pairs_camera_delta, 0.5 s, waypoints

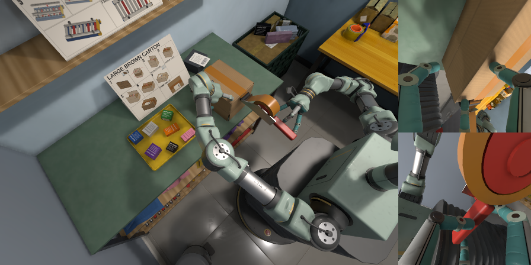R 376 -41 835, -64 77 1, 12 9 99, 82, tips 0 10 123, 36 38 147, -73 42 146. L 100 -172 918, 40 4 91, -29 -94 17, 104, tips 0 60 147, 52 -30 146, -52 -30 147. Base. Camera 1782, -5 -40 -91

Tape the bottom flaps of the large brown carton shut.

R: position x=-8 y=-10 z=+2 rotation rx=-2.5 ry=+2.3 rz=+0.2 grip=-15 thumb thumb_x=+0 thumb_y=+14 thumb_z=-18 index index_x=-5 index_y=-28 index_z=-1 middle middle_x=+3 middle_y=-13 middle_z=+3 | L: position x=-1 y=+2 z=+9 rotation rx=-0.6 ry=-1.3 rz=+0.5 grip=-15 thumb thumb_x=+0 thumb_y=-4 thumb_z=+0 index index_x=+0 index_y=+0 index_z=+0 middle middle_x=+17 middle_y=+4 middle_z=+1
